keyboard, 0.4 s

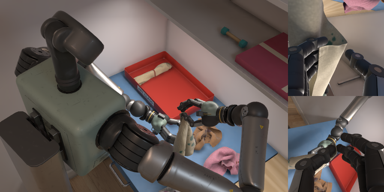R 161 957 819, -76 47 46, 0 -70 71, 0, tips 0 -10 144, 23 18 147, 0 7 147, -23 18 147. L 174 1189 885, 84 18 -51, 52 0 86, 33, tips 0 27 145, 23 -24 147, 0 -24 147, -23 -24 147. Base. Camera 1349, 0 73 69, 100 -1 0

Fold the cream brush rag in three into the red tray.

L> a1 s3 x18 thumb 0 -5 -1 index 0 4 0 middle 0 4 0 ring 0 5 0
